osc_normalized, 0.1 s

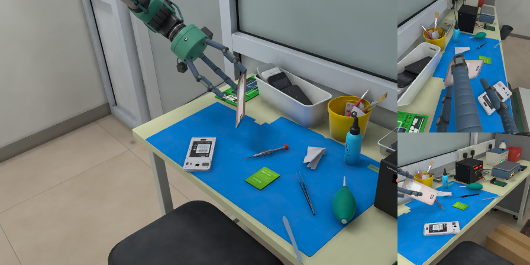R 918 76 156, 19 -82 -54, -59 -54 60, 89. Camera 240 -756 710, 46 70 -55, 79 -60 -11

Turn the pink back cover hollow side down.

[0.001, -0.001, -0.034, 0.010, -0.206, -0.109, -0.34]
